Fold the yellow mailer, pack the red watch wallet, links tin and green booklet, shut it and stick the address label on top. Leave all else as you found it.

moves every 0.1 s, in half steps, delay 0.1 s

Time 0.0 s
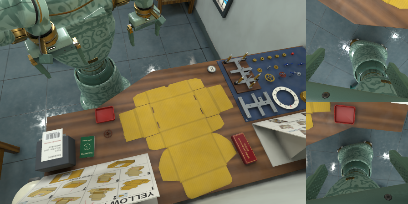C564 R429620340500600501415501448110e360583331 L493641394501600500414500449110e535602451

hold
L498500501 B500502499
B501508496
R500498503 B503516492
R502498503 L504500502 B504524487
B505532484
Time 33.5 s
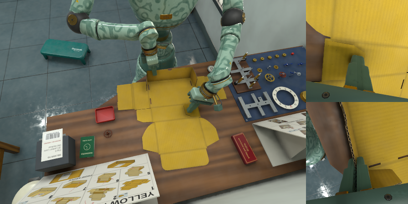C564 R505678374517596480513478403003e425627403 L542685328461589475409459496000e587628410

hold
L500474520
L506444542498500501500
L529434556
L548436562499500498500
L569444564
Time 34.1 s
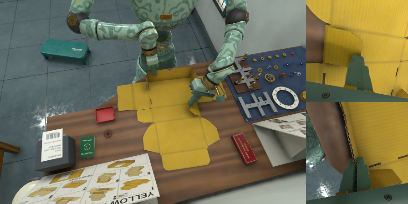C564 R505678374518596480514477404003e425627403 L546674337461588474409459496000e601631419

L582454564499502498500
L592464564
L599474564
R497500500501500494500 L606484564499502498500
R494496499501500484500 L608494563
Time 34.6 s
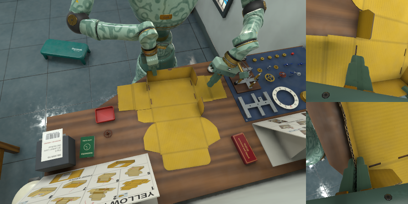C564 R505678374519596480514477404003e424627403 L572664356463588472408460498000e624628436

R491494501503500478500 L605506559500502497500e563474580
R490494500505500476500 L597522555500502497500e548480576
R492496499505500479500 L572550544
R493498500503502483500 L541570532499500498500
R494498499500502490500 L498560514
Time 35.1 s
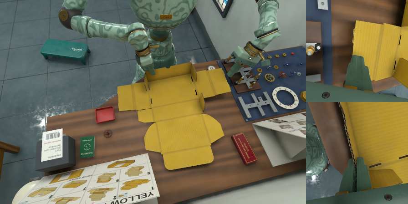C564 R503676374535592482511477403003e415626409 L593672368463589472408461499000e634625454

R497500500 L463532500
R502502499501500504500 L451490494
R506504501500500510500 L454458494
R513504501499502513500 L444452494
R514504502497502520500 L430458492
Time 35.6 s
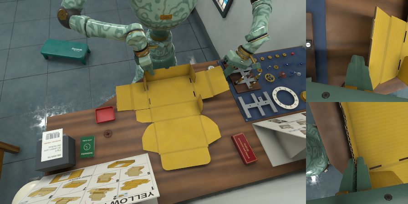C564 R503677374529594482512478403003e418626407 L582671368464589471407462499000e631628450

R513504501495500521500 L417470491501502504500
R510502500496500518500 L409480490500502507500e458526466
R506502501 L409488490
L416490494
L452488525498500501500
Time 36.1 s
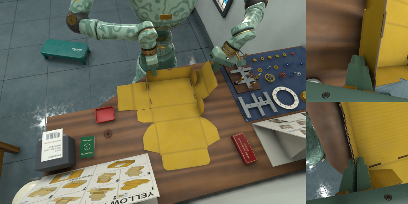C564 R505678374518596480514477404003e425627403 L561666365461588472409459500000e620633440

L486484562
R503502500500500503500 L495484588
L483488589499506498500e521500549
L466494559496526491500
L455500523490548480510
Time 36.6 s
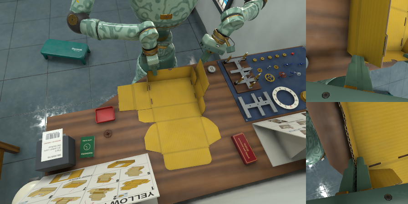C564 R506678374517596480515477404003e426627403 L555663383461588472408460504000e624633449

L451504501486566471509
L452504493483578463506
L452504488480586460500e450500425
L451504487479590461508e446498430
L452506485480588463500e447494437
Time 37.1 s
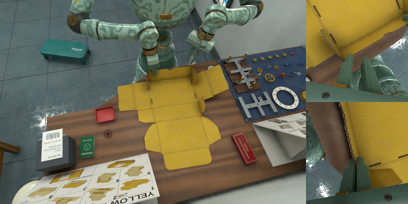C564 R506678374517596480515477404003e426627403 L540664382476595479432499574024e613633431

L454508484480584463508e447492445
L458514486484572467500e449496458
L464524484487558475500
L475546483492532486500
L487562485496510495494
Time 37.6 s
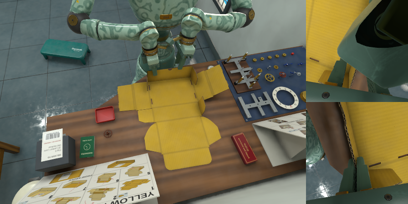C564 R506678374517596480515477404003e426627403 L530669378488597476487522597032e601633421

L493548490
L498526494500500503471
hold
L503502498500498500500
hold
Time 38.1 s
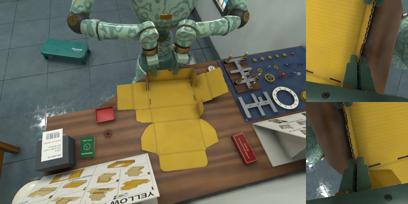C564 R505678374517596479513477404003e426627403 L528678377488596476489523597002e599635423

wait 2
R501500504502496499523
R501496504
R500478503
R496456495502502499494
R485438479508522494500
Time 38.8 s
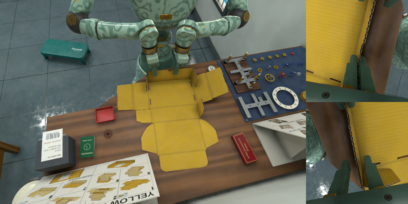C564 R505673374517596480513478403020e425625401 L528678376488596476489523597002e599635423

R469434461517546485494
R455448439523564478500
R449468423528576474495
R447486415532584472500
R446498413530588470493
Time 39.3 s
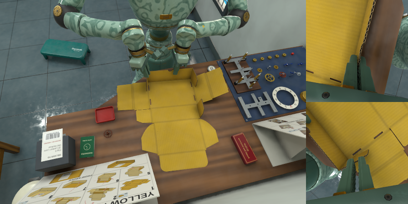C564 R492662354529595489445507417000e416617400 L529678376488596476489523597002e599635423

R447506415530588470500
R450514415529584472500 L503500500
R453524413527576476500 L506496501500498507500
R459532416522564479500 L507492502499498516500
R467542420513542488500 L508488501497498520500
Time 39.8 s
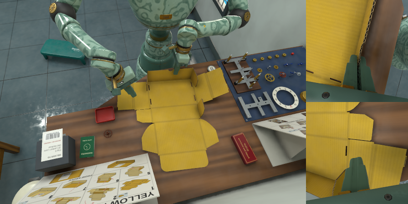C564 R480666333543589488412538472000e416617400 L529677376484596475488523597002e602635424

R475554429505520496500 L508488501498498521500
R493568446500506500500 L508490501499498518500
R511572465 L506492501501500514500
R535556484 L504496502500500510500
R552530499 L501500502
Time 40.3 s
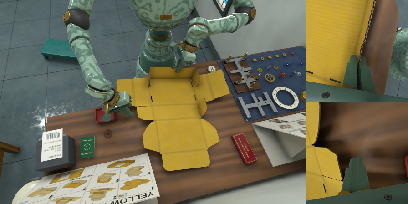C564 R480682320544589486411542482000e431621394 L531674376472592474485522596002e608634428

R546494506 L498504501502498499500
R534468505 L496508501502498493500
R532464504 L493510500502500489500
R539474506 L491512501502500486500
R545488507 L491512501502500486500
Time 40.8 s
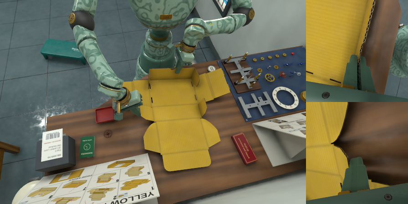C564 R491677321543589486411541481000e434620393 L530676376481595475486523596002e604635425

R546500506 L493510500502502486500
R551506505 L494506499502502489500
R555510507 L497504500
R558520508 L498502501
R558530508 L498502501500502497500
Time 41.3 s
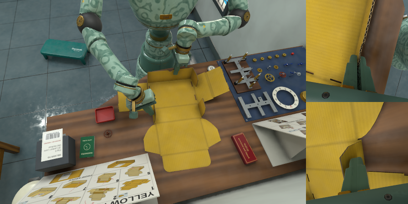C564 R507680323543589486411541481000e443621391 L529677376488596476488523597002e600635423

R552534507
R545532507
R534520505
R521508502
R511502502
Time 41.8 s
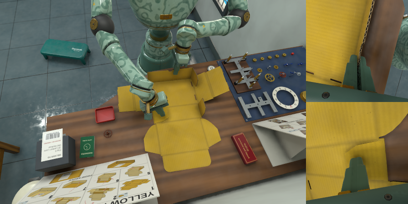C564 R516686324543589486411540481000e453623391 L529678376488596476487523597003e599635423

L500502500
hold
hold
R495472516
R484444532499500498500
R458434538
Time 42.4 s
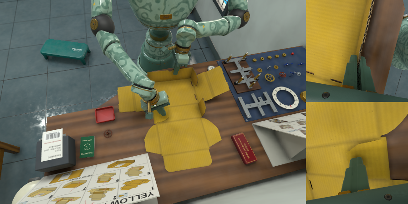C564 R515682326543589486411540481000e446623392 L529678376488596476488523597002e600635423

R440436536498498501500
R422444529498498501500
R409452524
R395462520498498501500
R390472516 L500500500500500500500
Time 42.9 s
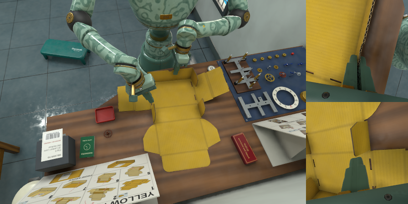C564 R496667334543589484411539479000e422620399 L529678376488596476488523597002e600635423

R387484511498498501500 L503494500500500507500
R384494508498498501500 L507488502499500516500
R389508507498498501500 L510484503497500522500
R399524507 L511484502495500524500
R426550504498498501500 L508488501498500521500
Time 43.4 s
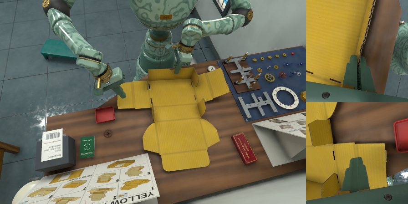C564 R464667337543589482411538477000e404615409 L531675377475593474485523596002e607634427

R459568505 L507492500499500516500
R505558506 L506496501500498510500
R539532506 L501500502
R549490506 L498504501500500497500
R545456507 L494508499501500492500
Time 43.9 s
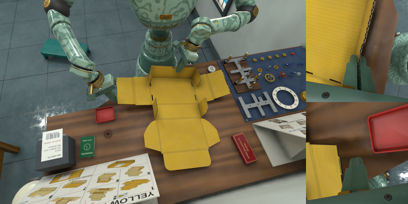C564 R464678338542589482411538476000e407619411 L532673377469591473483523596002e610634430

R554450510 L487512499503500483500
R570460511 L487516499503502478500
R583470511500498497500 L489514498503502478500
R585480512501498494500 L492512499503502480500
R589488514501498494500 L494506499502502489500
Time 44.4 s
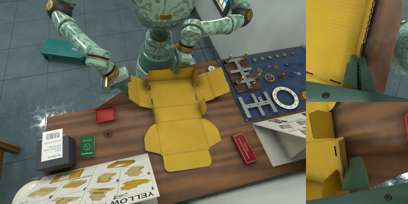C564 R482668341543588483411539475000e412620405 L529677376486596475487523596002e601635423

R583490509 L498502501
R551490478 L500502503500502497500
R515486439
R506484416
R511488413498496501500
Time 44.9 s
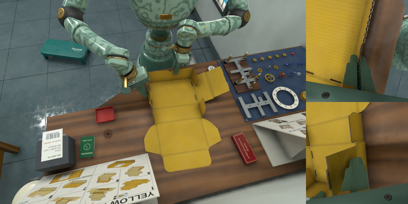C564 R496664331545588484412540475000e425619396 L529678376488596475487523596002e600635423

R514492438494476509500
R511496467489452518524
R511500485482432526500
R513500491480420530537
R516502495479412533500
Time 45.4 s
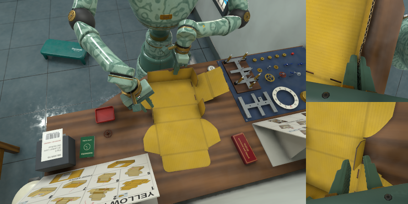C564 R499663322537593491425524438037e440613386 L529678376488596475488523597002e600635423

R519504499478408534524
R517506503478408534500
R512508503478414534512
R507510502481426529500
R506510501487440522500
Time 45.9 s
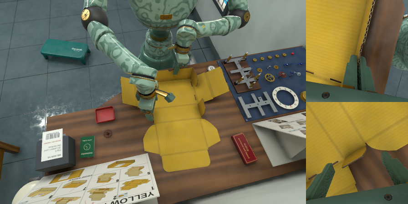C564 R503665322512599492495492400085e452609383 L529678376488596475488523597002e600635423

R501506502492466513500
hold
hold
hold
hold
hold
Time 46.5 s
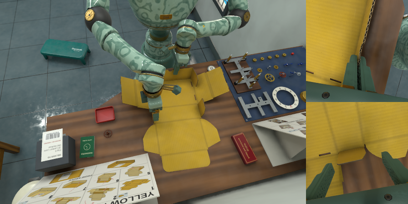C564 R504667322507599489516488402085e453609383 L529678376488596475488523597002e600635423

R500498503
hold
hold
hold
R496538505 L503502490526500501500
R495576511500502500500 L503500483548500505500
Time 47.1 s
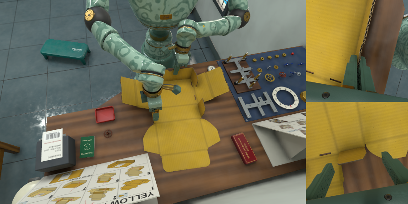C564 R503669322506599489516488402085e453611384 L529677376487598482488516598003e599633421

R495584511 L502506486535500504500
R497566512 L501512494513500501500
R497528520 L501514502
R498492521503500500500
R495472521
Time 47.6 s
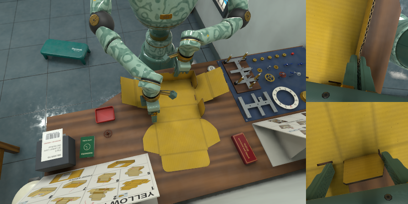C564 R502682327506599489515489402086e452616387 L529677374486599498488501599002e597631417

R498464524506498501500
R498462531508498501500
R498462538511498502500 L500514500
R496466545514498502500
R495472551516500501500
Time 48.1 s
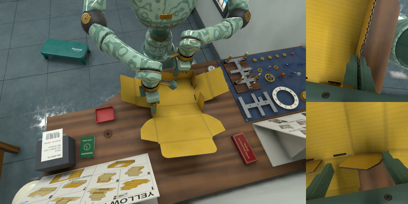C564 R501672335505600496517496402087e446615387 L529677374486599498489500599002e597631417

R494480556516500501500
R493490562513498501500
R493504562506498501500
R493514555500498500500
R496522538500498500500
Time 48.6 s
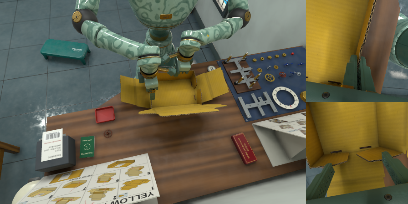C564 R500669350505600501518500402086e436616389 L529677374486599498489500599002e597631417

R497526522500500500485
R499526508
R500526503
R499520498
hold
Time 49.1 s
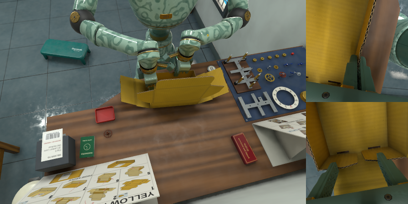C564 R499672353505600498518497402069e435618391 L529677374486599498489501599002e596631417

hold
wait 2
L500514497502498499523
L500508497
L500488497
L502452496501496502500
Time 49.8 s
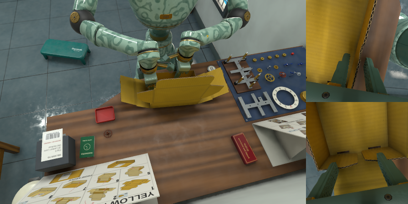C564 R499672353505600499518498402069e435618391 L529677374486599498489500599025e597631416

L523424498502492503500
L549410496502486506500e556462489
L581420485508464514500e580464511
L606442475512442523490e596472536
L620464467514426529500e599480561
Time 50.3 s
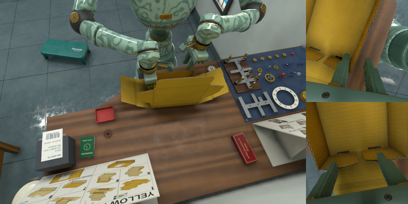C564 R499672353505600499518498402069e435618391 L546657372476597497463493593015e614622418

L623484462516416533493e588488577
L624498456516410535500e573494580
L621510456516410535493e558498576
L615522453516416533500e540500565
L605532450514424529500e521504549
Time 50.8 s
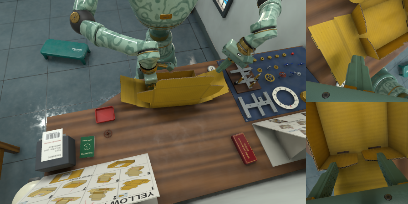C564 R500672353505600499518498402069e435618391 L578656361452586482415461536000e632620437

L585550450508442521500
L560566454507462512500
L514572462504482505500
L474562472
L453512483
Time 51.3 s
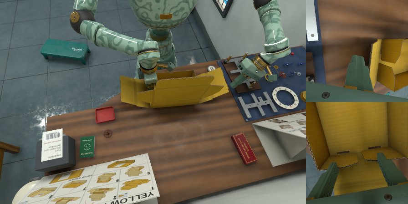C564 R500672353505600499518498402069e435618391 L589672351449581471414449506000e627626438

L450458489500502500519
L451442491500502503500
L449456491499502506534
L443474487499502508500
L439490485500504510523
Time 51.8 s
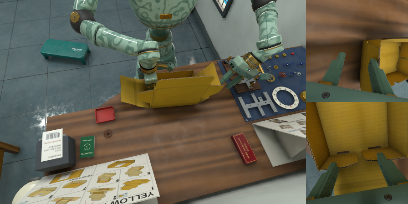C564 R500672353505600499518498402069e435618391 L576661349446579471416446507042e626625434

L435502486
L436512487500500503508
L439522488
L443528490500500500490
L444530494e460524490
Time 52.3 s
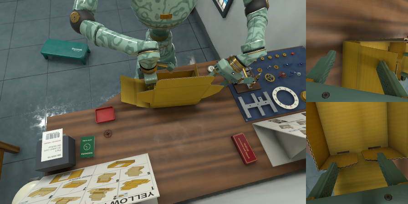C564 R500672353505600499518498402069e435618391 L559664346443577472418443508063e617629429

L446532497500500497490
L460532500502498489500
L478532501502494476495
L490532503499490461500
L500534503493486450494
